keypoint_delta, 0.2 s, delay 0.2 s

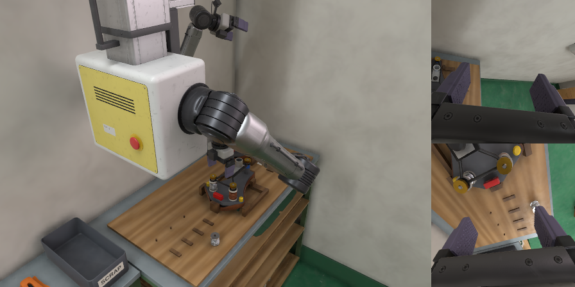R 10 723 1041, -1 100 0, 65 0 -76, 90. L 85 281 1381, 84 39 39, 54 -49 -68, 94. Base. Camera 972, -1 51 86, 100 1 0

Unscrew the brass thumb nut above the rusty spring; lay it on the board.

R521528511550500474454500526 L500500500 B500500500
